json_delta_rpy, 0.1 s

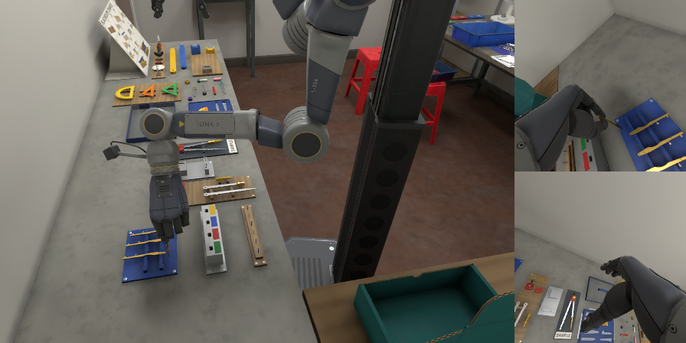R 427 -43 468, 0 0 -100, 100 0 0, 96, tips 15 -12 123, 21 106 124, 4 106 125, -13 107 122, -28 104 102. L 418 340 110, 2 0 -100, 26 -97 0, 0, tips 15 -39 124, 16 -55 125, 6 -43 71, -10 -41 63, -22 -39 57. Base. Camera 187 850 700, 5 -78 -62, -100 -7 0

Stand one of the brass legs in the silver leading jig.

{"right": {"position": {"x": -0.3, "y": -0.1, "z": 0.1}}, "left": {"position": {"x": -0.3, "y": -0.2, "z": 4.1}, "rotation": {"roll": 0.1, "pitch": -0.4, "yaw": 0.0}}}
